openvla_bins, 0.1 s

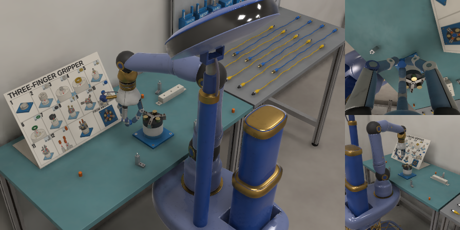R -163 19 1687, -3 80 60, 22 -58 78, 18, tips 0 -18 146, 13 8 146, -15 8 146. Base. Camera 1170, 1 -80 -61

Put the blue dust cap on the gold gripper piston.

144 120 137 128 128 128 5 128 128 128 128 128 128 128 128 128 128 128 128
